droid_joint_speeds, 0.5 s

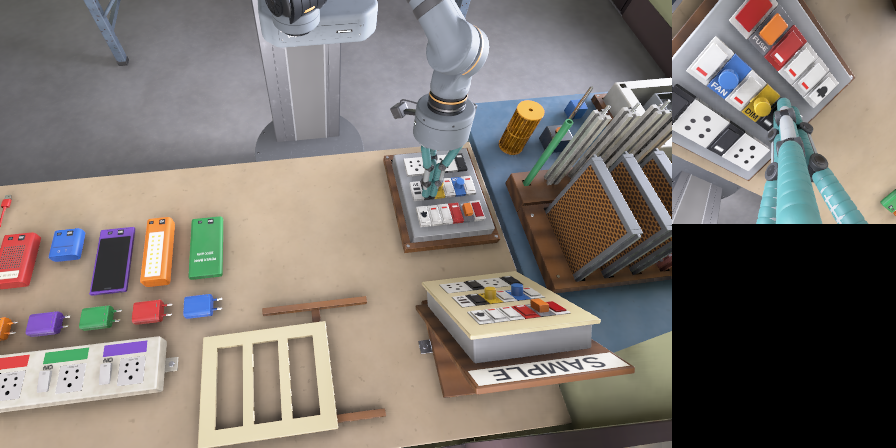R joints 5 -39 38 87 -24 52 -63, 625 221 65, 22 0 -98, 98 0 22, 2. Torso joints 638. Base. Camera 1081 -36 773, -49 7 -87, 13 99 1

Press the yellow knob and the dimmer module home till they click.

[-0.11, 0.06, -0.01, -0.15, -0.04, 0.20, -0.03, 1.00, 0.001, 0.000, 0.000, 0.000]
